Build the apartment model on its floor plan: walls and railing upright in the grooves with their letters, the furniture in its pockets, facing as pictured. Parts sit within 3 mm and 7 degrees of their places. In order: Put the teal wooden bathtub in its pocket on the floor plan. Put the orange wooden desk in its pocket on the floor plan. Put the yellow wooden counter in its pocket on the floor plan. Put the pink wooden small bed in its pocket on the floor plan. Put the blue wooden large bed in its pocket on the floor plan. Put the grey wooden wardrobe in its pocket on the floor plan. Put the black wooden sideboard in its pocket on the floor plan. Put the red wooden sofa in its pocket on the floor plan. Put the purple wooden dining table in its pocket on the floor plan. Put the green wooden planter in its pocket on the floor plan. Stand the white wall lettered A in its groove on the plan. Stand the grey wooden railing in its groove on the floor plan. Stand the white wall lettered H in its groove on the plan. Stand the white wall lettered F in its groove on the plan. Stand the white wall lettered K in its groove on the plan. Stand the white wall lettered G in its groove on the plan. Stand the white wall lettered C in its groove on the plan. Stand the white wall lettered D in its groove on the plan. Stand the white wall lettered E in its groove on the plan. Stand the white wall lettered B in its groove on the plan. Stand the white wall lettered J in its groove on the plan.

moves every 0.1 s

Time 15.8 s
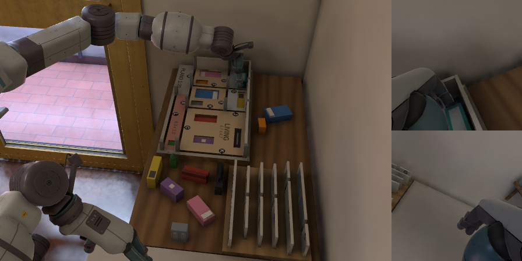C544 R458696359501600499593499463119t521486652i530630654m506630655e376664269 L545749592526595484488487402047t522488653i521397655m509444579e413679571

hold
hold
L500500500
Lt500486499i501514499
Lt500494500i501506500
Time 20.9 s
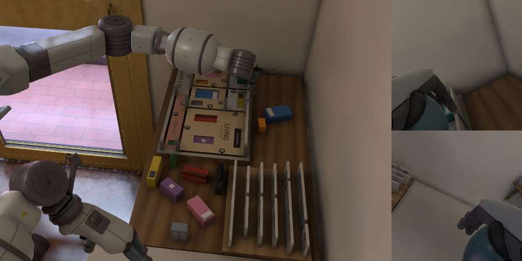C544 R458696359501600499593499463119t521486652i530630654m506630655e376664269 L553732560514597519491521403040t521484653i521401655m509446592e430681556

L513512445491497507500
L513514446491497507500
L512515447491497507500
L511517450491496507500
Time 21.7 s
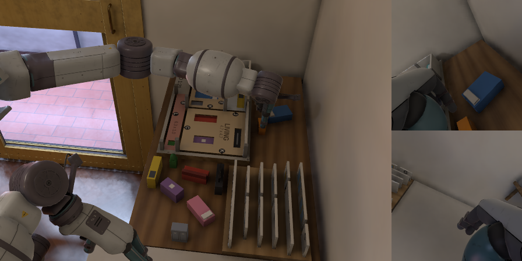C544 R458696358501600499593499463119t521486652i530630654m506630655e376664269 L559744526500600500497500400040t521484653i521401655m509446592e448687532

L500502499
hold
hold
L501504500
L501509500499500500500
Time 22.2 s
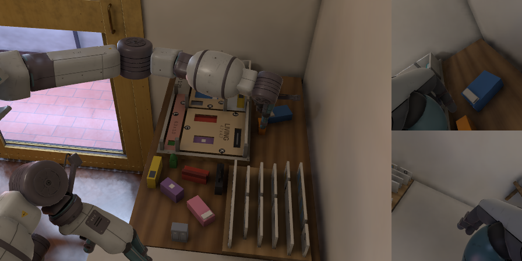C544 R458696358501600499593499463119t521486652i530630654m506630655e376664269 L559745526500600500497500400040t521484653i521401655m509446592e448687532

L500515500
L500518500t500499500i500502500
L500517499t500495500i500505500
L500512499t500492500i500508500
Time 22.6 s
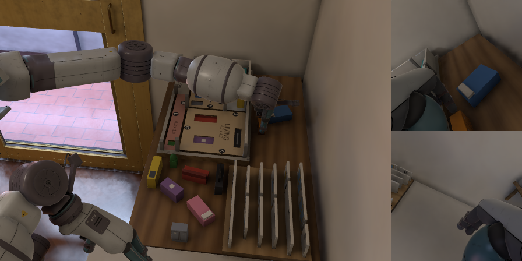C544 R458696359501600499593499463119t521486652i530630654m506630655e376664269 L560751526499600499497499400038t521482653i521403655m509446592e448690531

L500506500t500490500i500505500
Lt500496500i500505500
Lt500502500i501505500
Lt501495499i501508499m500500499
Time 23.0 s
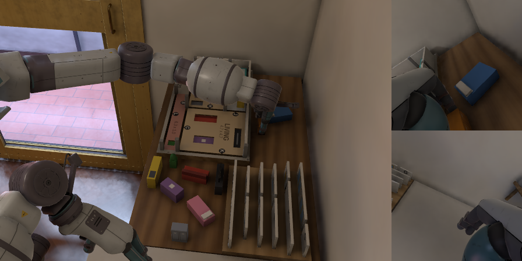C544 R458696358501600499593499463119t521486652i530630654m506630655e376664269 L560753526500600499497499400029t521477654i522408655m509446592e448691531

Lt501485497i502514497m500500496
Lt502477495i503518496
Li502518496m500500496
L500496500t501478496i502520496m500500496
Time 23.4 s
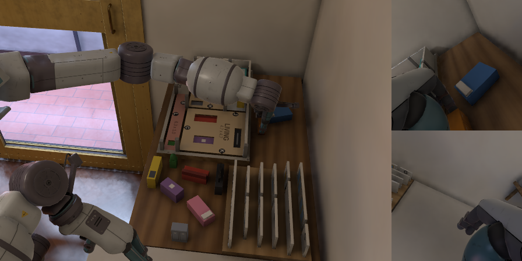C544 R458696358501600499593499463119t521486652i530630654m506630655e376664269 L560753526500600499497499400026t522475653i522410654m509446588e448691531

L500490500m500500496
L500478500i503520496m500500496
L500466500
L498458502500502500500t502481496i503520496m500500496e498481509
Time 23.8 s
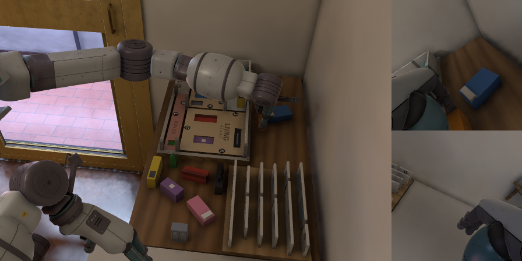C544 R458696359501600499593499463119t521486652i530630654m506630655e376664269 L560745526500600499497499400026t521474653i522410655m509446583e448688532

L494458507500505500500t502482496i503519496e492480518
L488464515500510500500t501483496i502518496m500499497
L482474522500515500500t501483497m500499498
L479481527500518499500i502517497m500499498
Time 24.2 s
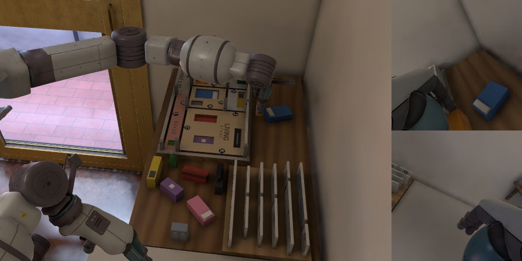C544 R458696358501600500593499463119t521486652i530630654m506630655e376664269 L555730531500600500484500401027t521475653i522410654m509445580e442682542

L477488529500519498500t502482496i503518496m500499499
L477491528500519498500
L477495528499520499500
L477496528499520499500
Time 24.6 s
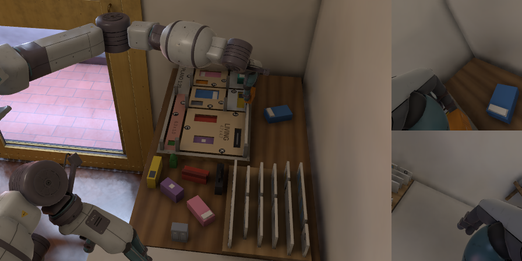C544 R458696359501600500593499463119t521486652i530630654m506630655e376664269 L547726542502600500458501409027t522475653i523410654m509444579e426679560

L477498529499520499500t502480496i502519496
L477499529499519499500
L477500529499519499500i502520496
L477501529499519498500
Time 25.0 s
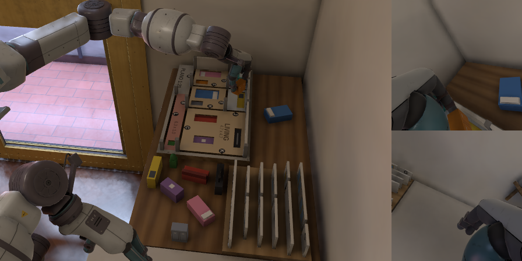C544 R458696359501600500593499463119t521486652i530630654m506630655e376664269 L537726553504600499436502423027t522475653i522410654m509444579e409674574

L477501529498520498500
L477501529498520498500i503519496
L477500530498520499500
L478501530498519499500t502482497i503518496
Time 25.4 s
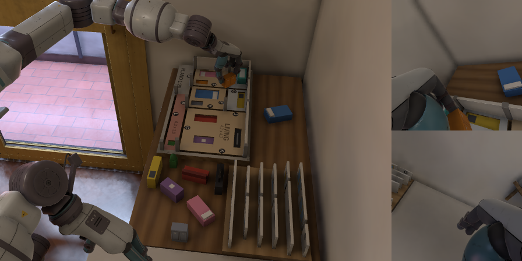C544 R458696359501600500593499463119t521486652i530630654m506630655e376664269 L528726565505600498417503444027t522475653i522410655m509444579e392667583

L478502530498519498500i502518496
L477503529498519498500e466486511
L477503530498520499500e468490509
L478505530498520499500
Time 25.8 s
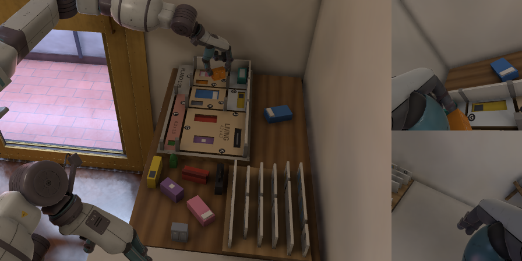C544 R458696358501600500593499463119t521486652i530630654m506630655e376664269 L519727576506600495405504468027t522475653i522410654m509444579e378661587

L478507531498519499500
L478511530498519499500
L478513530498519499500
L480519528499518499500
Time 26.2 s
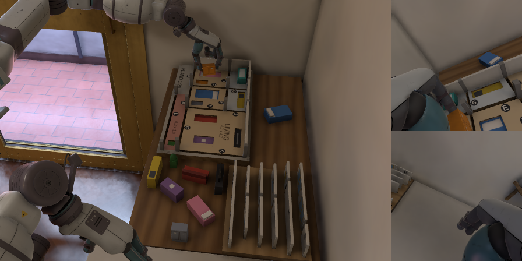C544 R458696358501600500593499463119t521486652i530630654m506630655e376664269 L510730587506599492400505495027t522475653i522410654m509444579e369659589

L483527524499516499500
L488530517499511500500
L493527509499506500500
L498517502
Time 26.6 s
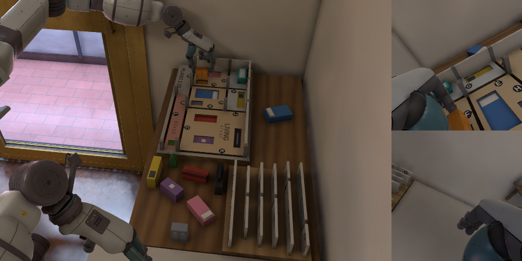C544 R458696359501600499593499463119t521486652i530630654m506630655e376664269 L505741595505599489401506511027t522475653i522410654m509444579e369661589

hold
hold
L500500500
hold
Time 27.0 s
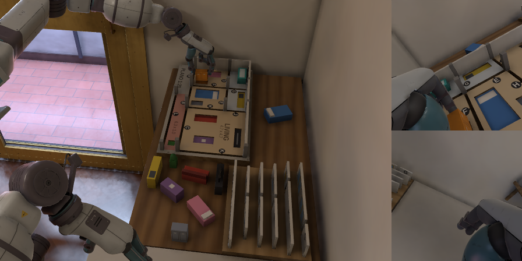C544 R458696358501600499593499463119t521486652i530630654m506630655e376664269 L505743594505599489401506512027t522475653i522410654m509444579e369661589

hold
hold
L500501500
L500503500
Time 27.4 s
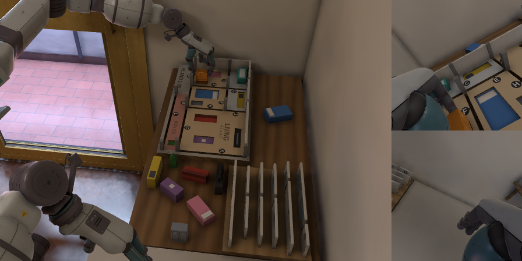C544 R458696358501600499593499463119t521486652i530630654m506630655e376664269 L505743595505599489401506512027t522475653i522410654m509444579e369661589

L501505500501500500500
L501506500
L501506500
L500506501
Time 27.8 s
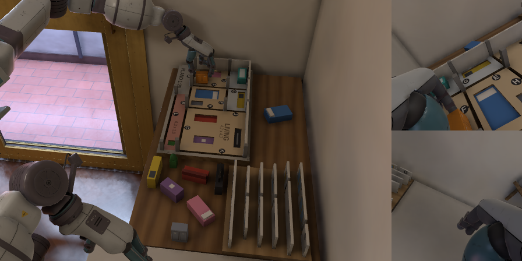C544 R458696359501600499593499463119t521486652i530630654m506630655e376664269 L505746595505599490401506512027t522475653i522410654m509444579e370662589

L500505501
L499503502
L498501502
L498500502
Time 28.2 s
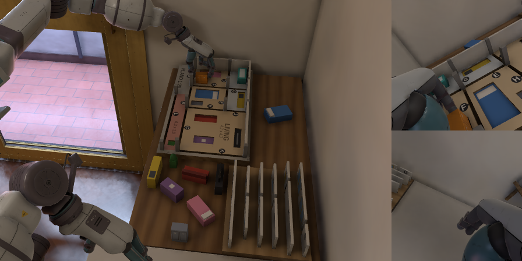C544 R458696359501600499593499463119t521486652i530630654m506630655e376664269 L505747595505599490401506512027t522475653i522410654m509444579e370662589

L499501501502500501500
L500502498506500503500
L501503496509500504500
L502504495508500503500
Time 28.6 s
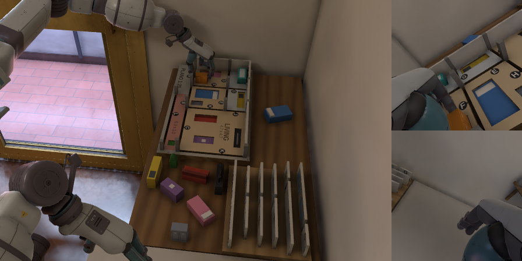C544 R458696358501600499593499463119t521486652i530630654m506630655e376664269 L505748595502600498401502512027t522475653i522410655m509444579e371661589

L502503496505500502500
hold
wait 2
L500502499t500490498i501510498
Lt500499500i500501500
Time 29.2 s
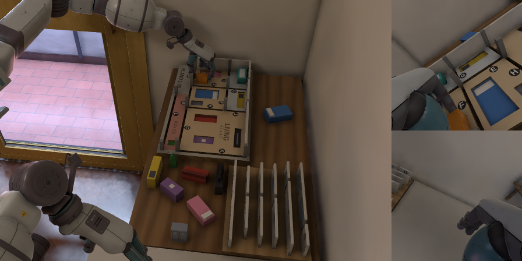C544 R458696359501600499593499463119t521486652i530630654m506630655e376664269 L505748594500600501401500512028t522475653i522410654m509444579e372660588

Lt500501500i500499500
hold
L501500500t501501500i500499500
L501497500
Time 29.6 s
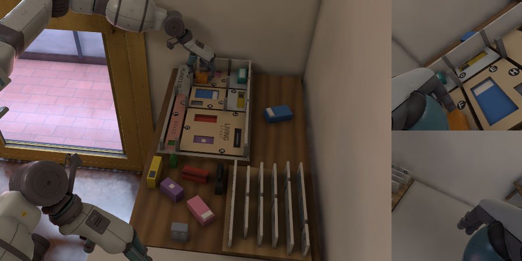C544 R458696359501600499593499463119t521486652i530630654m506630655e376664269 L505748594500600501401500512031t522477653i522408655m509444579e372660588

L500488500t501504500i500496500
L500479499t500508500i500492500m500501506e494499501
L499468496500502500500t499508500i500492500m500500507e491500502
L496464489500504500500t499500500i500499500m500500507
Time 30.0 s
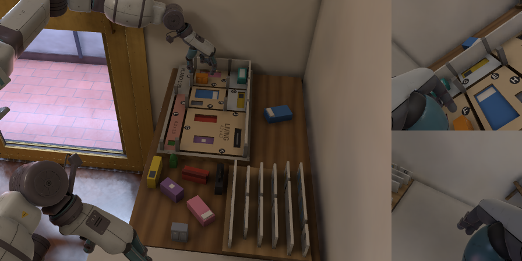C544 R458696358501600499593499463119t521486652i530630654m506630655e376664269 L505739593500600501401500514041t522484653i522400655m509445585e370660589

L492465476500509500500t499500500i499499500m500500507
L487474461500514501500t500503500i500496500m500501506
L485482451500518501500t500508500i500492500m500501505
L483490446500520501500t500511500i500490500
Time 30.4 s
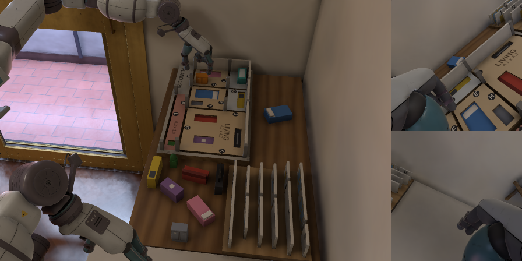C544 R458696358501600499593499463119t521486652i530630654m506630655e376664269 L500729577501600502406500533047t522488653i521395655m509446592e365658590

L483497444499521501500t500511500i500489500m500500502
L482501444499521501500t500511500i500489500e496505501
L482503444499521501500t500511500i500489500
L482504443499521501500t500511500i500490500
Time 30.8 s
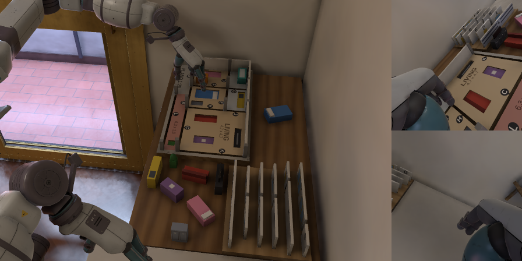C544 R458696359501600499593499463119t521486652i530630654m506630655e376664269 L493729555501600503419499558069t521502653i521380655m509446593e363659590

L482505443498521501500t500508500i500493500
L482505443498521501500
L482505444499521501500
L482505443499521501500
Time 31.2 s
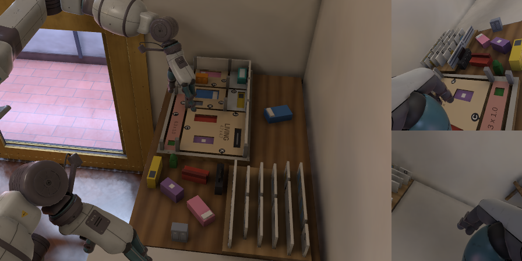C544 R458696359501600499593499463119t521486652i530630654m506630655e376664269 L486731533501600502439499579078t521509653i521376654m509446593e366660589

L482505443499520501500e517507497
L482506444499520501500e518509497
L482505444499521501500e524511495
L482504444499521501500
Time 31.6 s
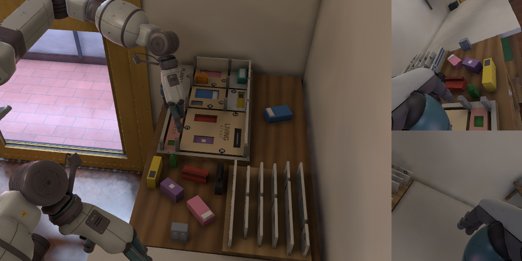C544 R458696359501600499593499463119t521486652i530630654m506630655e376664269 L479733510501600502464499593078t521509653i521376654m509446593e373663588

L482505444499521501500
L482506444500520501500
L483506444500520501500
L482507445499520501500
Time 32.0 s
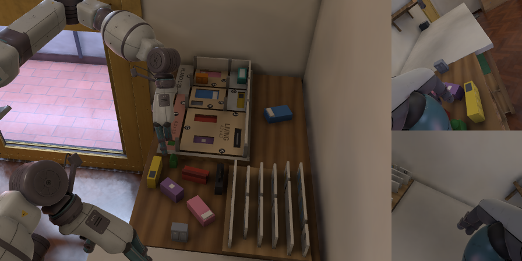C544 R458696358501600499593499463119t521486652i530630654m506630655e376664269 L472735488501600502491498600077t521508653i521376654m509446593e386666585

L483510448499520500500
L484513452499518500500
L489515465500513501500
L493515479500507501500
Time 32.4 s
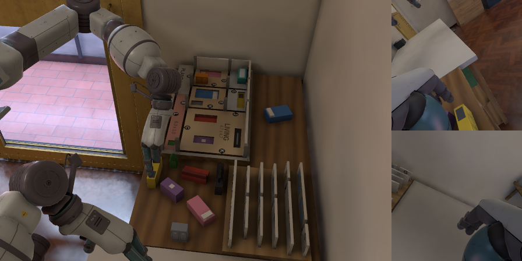C544 R458696358501600499593499463119t521486652i530630654m506630655e376664269 L466740471501600502513498599077t521508653i521376654m509446593e400671579

L497510492499503500500
L499504498499501500500
L500499501
L500499500
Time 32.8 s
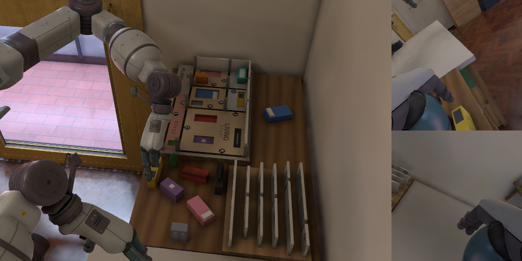C544 R458696359501600499593499463119t521486652i530630654m506630655e376664269 L466742469500600501515499599078t521508653i521376654m509446593e402672578

hold
L501502499
L501506499499500499500
L502510499
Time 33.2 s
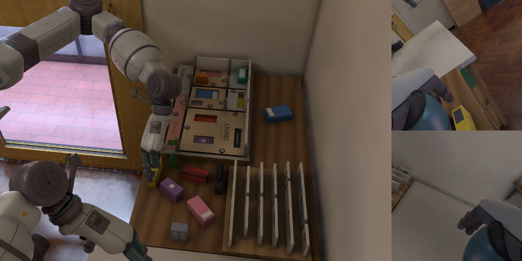C544 R458696358501600499593499463119t521486652i530630654m506630655e376664269 L466744469501600500515499599078t521508653i521376654m509446593e402672578

L501514499
L501514499t500498500i500505500
L500512500t500494500i500508500
L501507500500500499500t500491500i500505500
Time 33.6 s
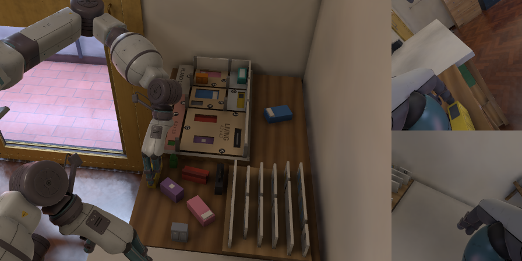C544 R458696358501600499593499463119t521486652i530630654m506630655e376664269 L466749469501600500515500599070t521504654i521382654m509446593e402673577

L500504500t500491500i500505500
Lt500497499i500505500
Lt500496501i500509501m500500499
Lt500487502i501516502m500501496
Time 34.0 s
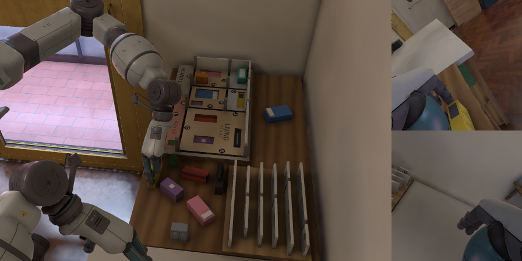C544 R458696358501600499593499463119t521486652i530630654m506630655e376664269 L466749469502600500515500599066t521502653i521385654m509446592e402673577

Lt500479502i501521502
Lm500500496
L500499500t501478501i502521501m500500496
L500493500m500500496
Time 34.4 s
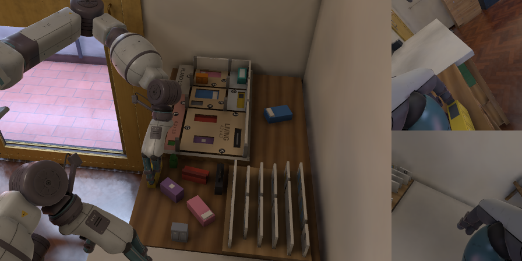C544 R458696359501600499593499463119t521486652i530630654m506630655e376664269 L466749469502600500515500599064t521500654i521386655m509446587e402673577

L501485500m500500496
L501471501i501522500m500500496
L502461502500498500500
L506461508500492501500m500500496
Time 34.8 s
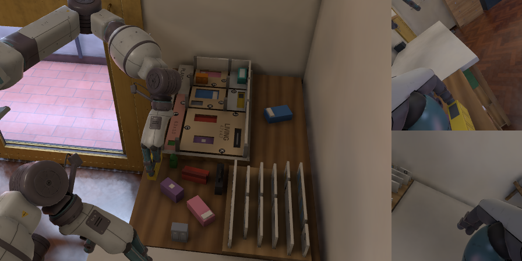C544 R458696358501600499593499463119t521486652i530630654m506630655e376664269 L467737469502600500513500599064t522500654i521386655m509446582e401672578

L511467514500487501500
L516476519499483501500
L517482520499481501500m500498498
L517488521499480501500
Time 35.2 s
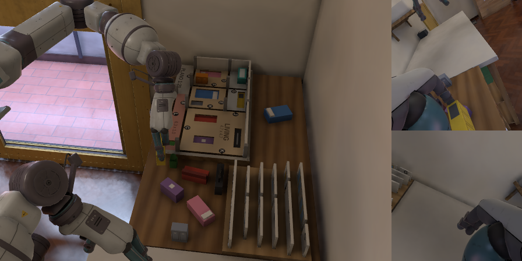C544 R458696359501600499593499463119t521486652i530630654m506630655e376664269 L473727477500600499489501599065t522500654i521386655m509445579e395668581

L517490521500479500500
L517493522500479500500
L517494522500479500500
L517495522499480500500e486498506
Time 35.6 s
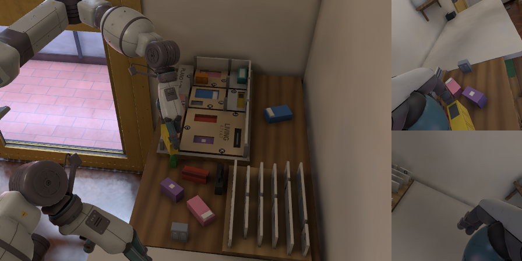C544 R458696358501600500593499463119t521486652i530630654m506630655e376664269 L480725485500600499460501592065t522500654i521386655m509444578e388666584

L518496522499480500500e487499506
L518497521499480500500e488499505
L517497521500479500500
L516499521500479500500
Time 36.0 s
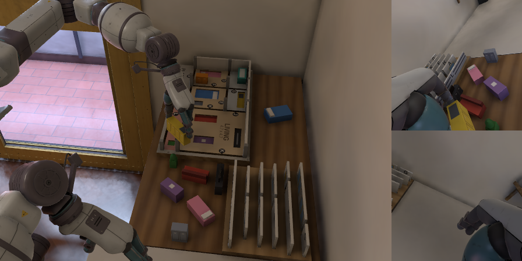C544 R458696359501600499593499463119t521486652i530630654m506630655e376664269 L487723494499600497436501577065t522500654i521386655m509444578e383665586

L516499521500480500500
L517498521499480500500
L517498522500480500500
L517499522500480500500
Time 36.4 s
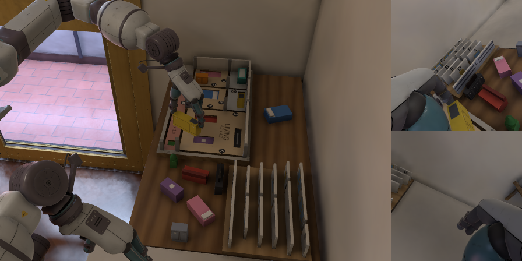C544 R458696359501600499593499463119t521486652i530630654m506630655e376664269 L493723503499600496417502556065t522500654i521386655m509444578e381664586

L517499522500480500500
L517499522500479500500
L517499521500479500500
L517499521500480499500
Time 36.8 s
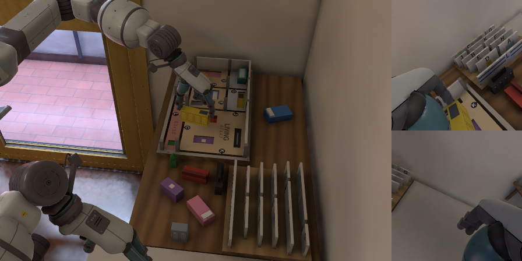C544 R458696359501600499593499463119t521486652i530630654m506630655e376664269 L500722512500600495405501530065t522500654i521386655m509444578e380663586

L516499520500481499500
L510499513500488499500
L504500505500495500500
L500500500
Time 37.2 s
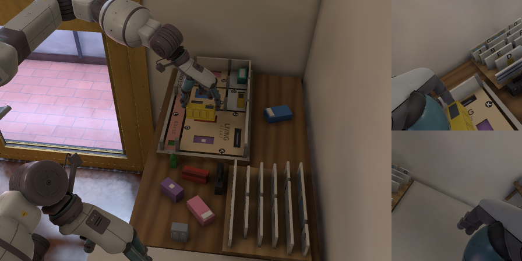C544 R458696359501600499593499463119t521486652i530630654m506630655e376664269 L504722516501600494401502516065t522500654i521386655m509444578e381663586

hold
hold
L506499508500492500500
L513499517500484500500
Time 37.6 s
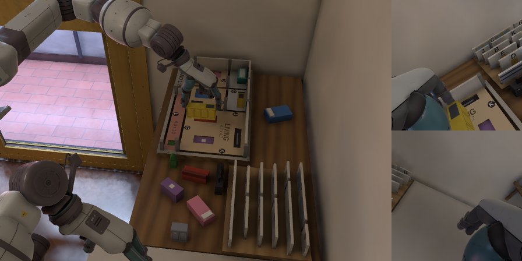C544 R458696358501600499593499463119t521486652i530630654m506630655e376664269 L505722518501600494400502509065t522500654i521386655m509444578e381663586

L517499522500480500500
L518499522500480500500
L518498521499479499500
L517498521500479499500
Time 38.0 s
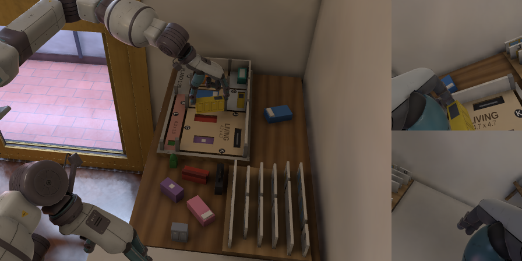C544 R458696359501600499593499463119t521486652i530630654m506630655e376664269 L512722527503600493402502481065t522500654i521386655m509444578e385664585

L517499521500479499500
L517499521500480500500
L518499521500479500500
L517498522500479500500
